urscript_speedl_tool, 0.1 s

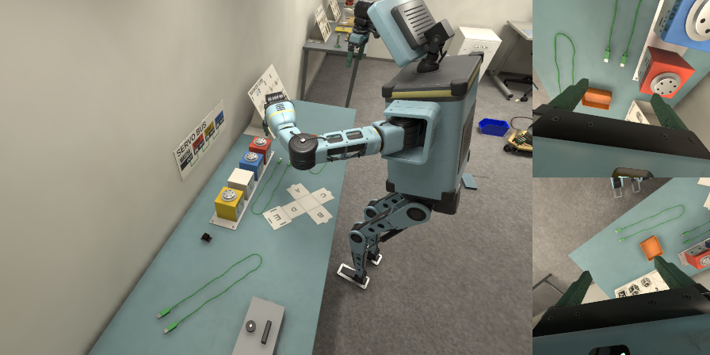R 413 477 1297, 0 100 0, -61 0 -79, 110. L 60 735 1061, 11 96 24, -94 2 35, 110. Base. Camera 914, 0 69 73, 100 0 0

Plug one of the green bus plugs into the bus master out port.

speedl(in_tool([0.000, 0.000, 0.000, 0.00, 0.00, 0.00]), a=5) # right
rq_move(0) # right
speedl(in_tool([-0.016, 0.003, 0.002, -0.04, -0.01, 0.10]), a=5) # left
rq_move(0) # left
set_base([0.000, 0.000, 0.00])
